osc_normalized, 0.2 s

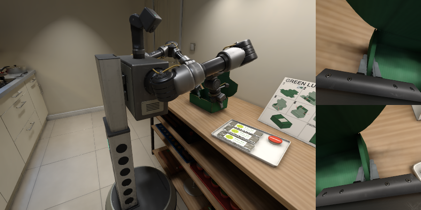R 590 -109 49, 53 0 -85, 1 -100 0, 10. L 583 121 51, 53 1 -85, 3 -100 0, 9. Base. Camera -210 -781 499, 39 82 -42, 90 -43 -1

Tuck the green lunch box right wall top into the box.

[0.004, -0.001, -0.048, 0.000, 0.000, 0.000, 0.87, 0.003, -0.001, -0.054, 0.000, 0.000, 0.000, 0.88, 0.000, 0.000, 0.000]
